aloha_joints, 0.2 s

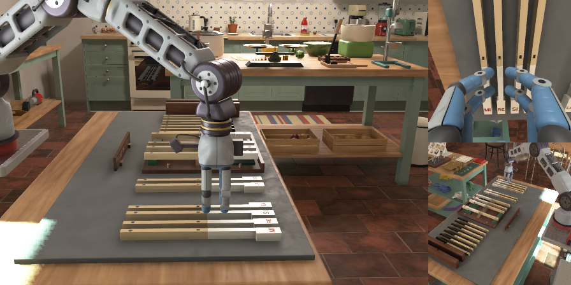R joints 30 54 66 0 60 -119, 900 -351 895, 0 0 -100, 1 100 0, 17, tips 18 -16 147, 18 17 147, -18 17 147, -18 -17 147. Torso joints 409. Base. Camera 866 -1159 1286, 4 95 -31, 100 -4 1
[0.518, 0.948, 1.159, 0.002, 1.038, -2.083, 0.14, 0.018, -0.016, 0.147, 0.018, 0.017, 0.147, -0.018, 0.017, 0.147, -0.018, -0.017, 0.147, 0.409, 0.000, 0.000, 0.000]

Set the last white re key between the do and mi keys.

[0.515, 0.966, 1.162, 0.002, 1.018, -2.084, 0.14, 0.018, -0.016, 0.147, 0.018, 0.017, 0.147, -0.018, 0.017, 0.147, -0.018, -0.017, 0.147, 0.409, 0.000, 0.000, 0.000]
